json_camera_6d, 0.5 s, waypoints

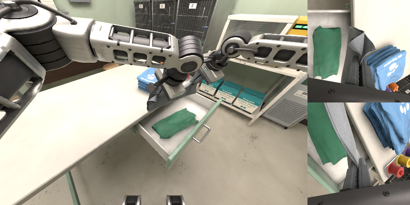R 191 -99 492, -25 35 90, -42 -88 23, 3. L 27 -34 422, -24 35 91, -42 -88 23, 3. Base. Head 0 43. Camera 1244, 0 -73 -68
{"right": {"position": [0.191, -0.099, 0.492], "rotation": [-0.875, 0.323, -0.362, -0.418, -0.880, 0.226], "gripper": 0.003}, "left": {"position": [0.027, -0.034, 0.422], "rotation": [-0.875, 0.327, -0.358, -0.421, -0.879, 0.226], "gripper": 0.003}, "base": [0.000, 0.000, 0.000], "head": [-0.001, 0.749]}

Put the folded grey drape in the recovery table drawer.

{"right": {"position": [0.196, -0.104, 0.553], "rotation": [-0.775, 0.428, -0.465, -0.545, -0.825, 0.150], "gripper": 0.001}, "left": {"position": [0.051, -0.020, 0.463], "rotation": [-0.775, 0.427, -0.466, -0.543, -0.827, 0.145], "gripper": 0.002}, "base": [0.000, 0.000, 0.000], "head": [0.000, 0.747]}
